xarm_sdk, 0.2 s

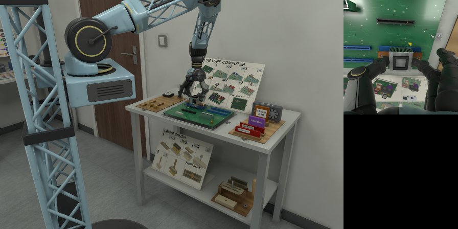R 673 374 82, -1 2 -100, -45 89 3, 50, tips 0 -38 176, 30 95 176, 0 35 178, -30 102 174. Base. Camera -48 -911 570, 37 85 -38, 91 -41 -2
arm.set_servo_cartesian([673.3, 374.2, 82.0, 178.4, -0.1, -153.1])
arm.set_gripper_position(277)
arm.move_thumb(0.0, -38.1, 175.8)
arm.move_index(30.3, 94.8, 175.9)
arm.move_middle(0.0, 34.8, 177.9)
arm.move_ring(-30.3, 101.5, 174.2)
base.move(0.0, 0.0, 0.0)

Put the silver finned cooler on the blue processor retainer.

arm.set_servo_cartesian([673.4, 374.3, 72.9, 178.4, -0.1, -153.1])
arm.set_gripper_position(197)
arm.move_thumb(0.0, -21.7, 171.8)
arm.move_index(30.3, 94.4, 176.1)
arm.move_middle(0.0, 10.4, 170.9)
arm.move_ring(-30.3, 107.4, 169.7)
